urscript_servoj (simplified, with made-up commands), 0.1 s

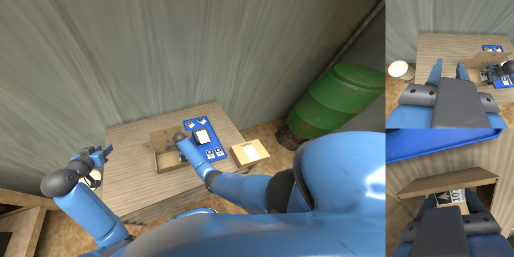R joints -18 19 69 0 -88 108, 527 -72 834, 0 0 -100, -100 1 0, 69. L joints 21 -1 145 25 -94 -17, 490 271 1182, 80 -14 -58, -17 -98 0, 36. Torso joints 771. Base. Head -17 52. Camera 102 -22 1690, 59 -18 -79, -29 -96 0
right: servoj([-0.3114, 0.3337, 1.2037, 0.0002, -1.5416, 1.8876])
right: rq_move(67)
left: servoj([0.3642, -0.0095, 2.5375, 0.4349, -1.6376, -0.3009])
left: rq_move(157)
set_torso([0.771])
set_base([0.000, 0.000, 0.0000])
set_head([-0.2984, 0.9067])

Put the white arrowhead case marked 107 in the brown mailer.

right: servoj([-0.3143, 0.3371, 1.1542, -0.0041, -1.4896, 1.8839])
right: rq_move(77)
left: servoj([0.3652, -0.0101, 2.5380, 0.4359, -1.6373, -0.3014])
set_base([0.000, 0.000, -0.0002])
